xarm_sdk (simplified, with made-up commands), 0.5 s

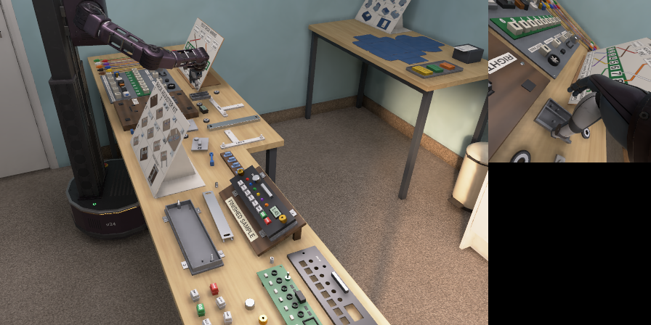R 498 -43 838, -1 0 -100, -24 97 0, 72, tips 12 -3 104, 20 82 105, 5 81 105, -9 33 55, -18 33 50. Base. Camera 476 -2080 1707, 11 83 -55, 99 -13 0
arm.set_servo_cartesian([498.5, -42.8, 838.4, -180.0, -0.5, -166.3])
arm.set_gripper_position(756)
arm.move_thumb(12.4, -2.8, 104.3)
arm.move_index(20.4, 81.5, 105.4)
arm.move_middle(5.0, 81.4, 105.4)
arm.move_ring(-8.5, 33.5, 55.4)
arm.move_little(-18.0, 32.9, 49.7)
base.move(0.0, 0.0, 0.0)

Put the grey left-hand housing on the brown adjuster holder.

arm.set_servo_cartesian([498.8, -40.5, 822.0, -179.9, -0.4, -166.9])
arm.set_gripper_position(754)
arm.move_thumb(12.5, -2.8, 104.4)
arm.move_index(20.4, 81.5, 105.5)
arm.move_middle(5.0, 81.6, 105.4)
arm.move_ring(-8.5, 33.6, 55.1)
arm.move_little(-17.8, 33.0, 49.7)
base.move(0.1, 0.1, 0.0)
